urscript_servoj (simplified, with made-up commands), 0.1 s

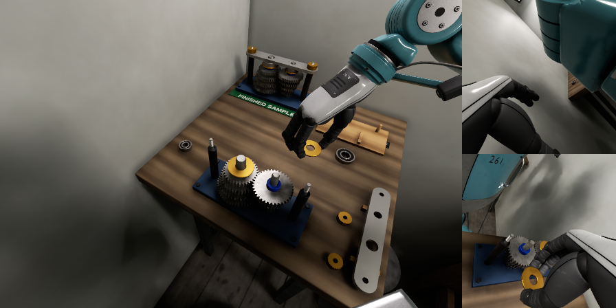R joints 79 71 -52 122 116 -79 -38, 390 -231 145, 0 0 -100, 1 100 0, 31, tips 15 22 124, 24 68 125, 6 68 125. L joints -27 21 118 142 141 -101 -23, 151 360 206, 42 -23 -88, -77 42 -48, 96, tips 15 12 123, 21 -106 124, 4 -106 125. Torso joints 224. Base. Head -16 50. Camera 178 -21 433, 62 -18 -76, -27 -96 0
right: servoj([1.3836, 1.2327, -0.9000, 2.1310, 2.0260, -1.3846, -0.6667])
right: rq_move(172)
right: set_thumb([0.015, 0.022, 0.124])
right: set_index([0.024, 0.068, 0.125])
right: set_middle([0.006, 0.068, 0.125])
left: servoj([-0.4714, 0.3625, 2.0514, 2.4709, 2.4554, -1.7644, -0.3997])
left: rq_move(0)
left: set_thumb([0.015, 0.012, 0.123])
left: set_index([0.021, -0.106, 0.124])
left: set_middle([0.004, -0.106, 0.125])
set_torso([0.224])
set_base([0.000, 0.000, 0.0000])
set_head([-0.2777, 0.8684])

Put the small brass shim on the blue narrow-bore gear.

right: servoj([1.4520, 1.1244, -0.9100, 2.2113, 1.9974, -1.3748, -0.4916])
right: rq_move(212)
right: set_thumb([0.016, 0.037, 0.121])
right: set_index([0.023, 0.061, 0.124])
right: set_middle([0.006, 0.060, 0.123])
set_base([0.000, 0.000, -0.0001])
